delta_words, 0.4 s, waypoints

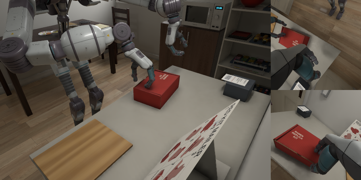R 21 467 804, -7 100 5, 84 9 -53, 50, tips 22 23 153, 30 92 154, 6 94 155. L 270 396 1053, 72 68 16, 56 -70 44, 27, tips 22 -34 153, 30 -82 154, 6 -82 154. Base. Camera 565, -1 54 84, 100 2 0

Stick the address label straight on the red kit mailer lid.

R left 1 down 13 away 1 tipleft 2 open 3t499499500i501505502m500500500 L right 36 down 18 near 37 tipaway 1 cw 15 tipright 11 open 1t500500500i500500500 B500500500
